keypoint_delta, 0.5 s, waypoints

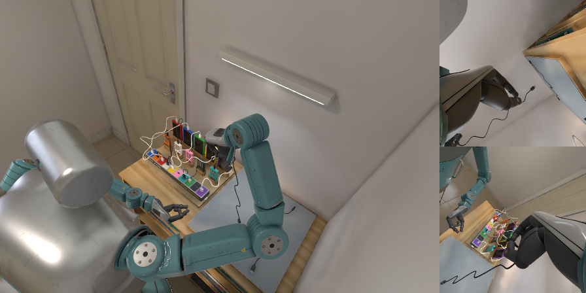R 47 534 489, 18 97 19, -73 0 68, 0, tips 19 37 106, 19 53 108, 6 45 63. L -66 907 499, 93 7 37, -37 1 93, 0, tips 16 -38 124, 16 -56 125, 7 -43 74. Base. Camera 1843, 6 71 70, 100 -9 0

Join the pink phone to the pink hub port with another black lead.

R455498483506498505497498509t500510495i502489492m500501498 L505509496503493496502493496i500501500m500500499 B500500500
